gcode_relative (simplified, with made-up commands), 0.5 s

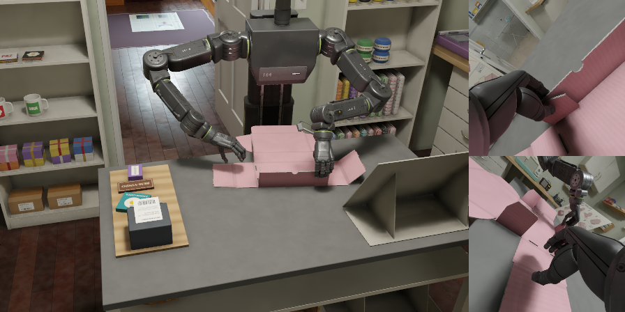R 436 -237 48, 9 29 -95, 25 92 31, 49, tips 13 9 105, 18 70 105, 3 71 105, -10 71 102, -23 73 92. L 584 32 60, 0 1 -100, -99 17 0, 4, tips 12 -30 104, 17 -47 105, 3 -46 104, -11 -46 102, -23 -47 91. Base. Camera 1923 -443 975, -85 12 -52, 13 99 1

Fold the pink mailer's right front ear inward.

T1 G91 G1 X22.8 Y-57.3 Z-2.1 A13.5 B-3.4 C-6.1 S50.1
T2 G91 G1 X0.1 Y-0.9 Z3.4 A0.0 B0.0 C0.0 S0.0
